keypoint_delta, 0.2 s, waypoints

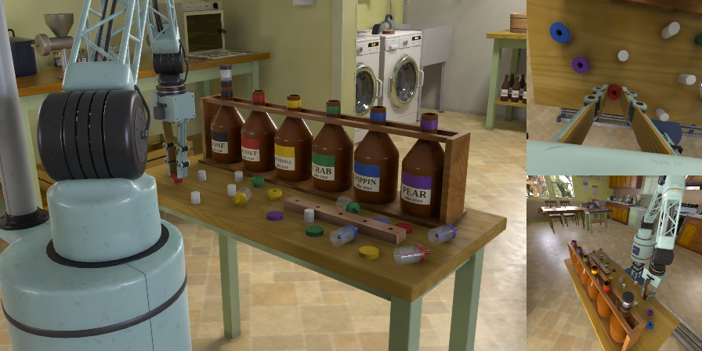R -284 527 1675, 0 100 0, 73 0 -69, 32. Camera 586, -1 32 95, 100 3 0

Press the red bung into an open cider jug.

R518459510522500479478500520
